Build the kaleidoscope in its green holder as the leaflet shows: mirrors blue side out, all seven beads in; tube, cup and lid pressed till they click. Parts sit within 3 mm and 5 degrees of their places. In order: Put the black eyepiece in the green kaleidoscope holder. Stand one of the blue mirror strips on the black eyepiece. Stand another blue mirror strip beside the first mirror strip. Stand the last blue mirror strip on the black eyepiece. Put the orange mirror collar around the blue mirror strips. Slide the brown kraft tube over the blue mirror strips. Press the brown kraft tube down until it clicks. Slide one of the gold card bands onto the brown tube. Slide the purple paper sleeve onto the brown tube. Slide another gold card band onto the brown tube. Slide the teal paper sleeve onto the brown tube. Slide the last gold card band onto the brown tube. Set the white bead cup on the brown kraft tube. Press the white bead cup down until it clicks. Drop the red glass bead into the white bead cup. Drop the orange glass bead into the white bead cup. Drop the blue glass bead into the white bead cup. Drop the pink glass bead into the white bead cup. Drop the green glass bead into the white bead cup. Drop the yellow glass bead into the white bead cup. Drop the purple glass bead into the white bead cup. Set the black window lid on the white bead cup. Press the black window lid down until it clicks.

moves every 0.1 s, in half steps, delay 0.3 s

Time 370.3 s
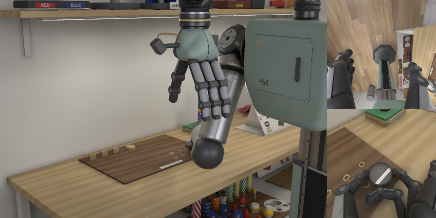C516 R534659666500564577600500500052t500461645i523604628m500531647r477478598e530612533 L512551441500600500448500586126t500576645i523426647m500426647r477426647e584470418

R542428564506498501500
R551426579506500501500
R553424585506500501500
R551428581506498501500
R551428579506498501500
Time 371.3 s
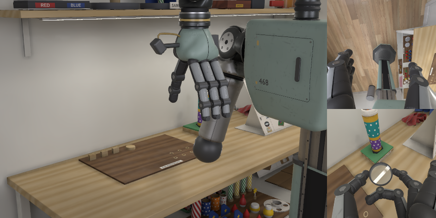C516 R553626697499557582600501501052t500462645i523604628m500532647r477478598e532620567 L512551441500600500448500586126t500576645i523426647m500426647r477426647e584470418

R476442595486500500500
R449452593480500499500
R434468583475500498500
R445488561479500497500
R463504538488500498500
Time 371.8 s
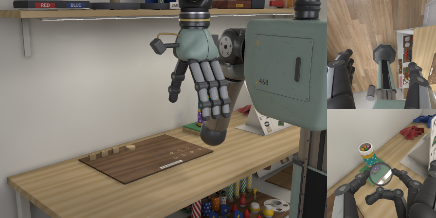C516 R557607722498560580600502501052t500462645i523604628m500532647r477478598e543616599 L512551442500600500448500586126t500576645i523426647m500426647r477426647e584470418

R482506517494500501500
hold
R504496499
hold
hold
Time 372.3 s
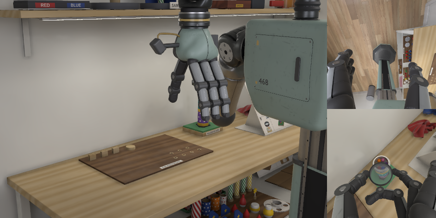C516 R544605737500572569600500500052t500462645i523604628m500532647r477478598e551605619 L512551442500600500448500586126t500576645i523426647m500426647r477426647e584470418

hold
hold
hold
hold
hold
